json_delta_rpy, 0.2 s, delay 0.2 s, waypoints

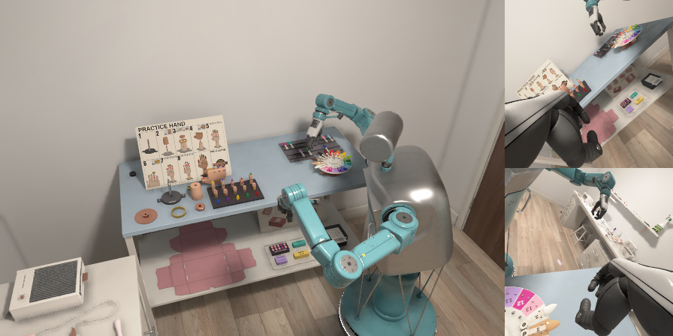R 401 -350 165, 0 0 -100, 55 84 0, 8, tips 18 31 106, 18 64 108, 7 43 74. L 522 139 164, 0 0 -100, -37 93 0, 8, tips 18 -31 106, 18 -63 108, 7 -44 74. Base. Camera 532 1302 1221, 8 -81 -58, -100 -8 -2

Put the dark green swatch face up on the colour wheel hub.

{"right": {"position": {"x": -0.1, "y": 0.0, "z": 0.0}, "grip": 0.09, "thumb": {"thumb_x": 0.1, "thumb_y": 0.2, "thumb_z": 0.0}, "index": {"index_x": 0.0, "index_y": 0.0, "index_z": -0.1}, "middle": {"middle_x": 0.0, "middle_y": 0.1, "middle_z": 0.2}}, "left": {"position": {"x": -0.1, "y": 0.1, "z": 0.1}, "rotation": {"roll": 0.0, "pitch": -0.2, "yaw": -0.8}, "thumb": {"thumb_x": 0.0, "thumb_y": 0.6, "thumb_z": 0.4}, "index": {"index_x": 0.0, "index_y": 0.5, "index_z": -0.1}, "middle": {"middle_x": 0.0, "middle_y": 0.2, "middle_z": -0.2}}, "base": {"forward": 10.7, "left": 16.1, "turn_left": -6.1}}
